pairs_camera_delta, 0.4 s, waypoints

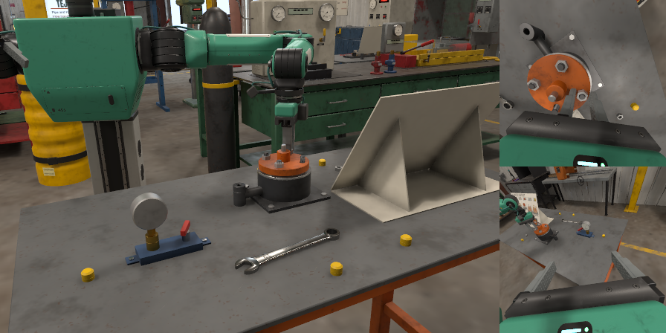R -540 -216 882, 76 62 -20, -50 35 -79, 110. L 99 -46 1045, 3 94 34, 29 -33 90, 27. Base. Camera 426, -2 -94 -35

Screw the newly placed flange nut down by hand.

R: position x=+0 y=+0 z=+0 rotation rx=+0.0 ry=+0.0 rz=+0.1 | L: position x=+0 y=-1 z=+0 rotation rx=-1.3 ry=-50.2 rz=-18.1 | base forward=+0 left=+0 turn_left=+0.0
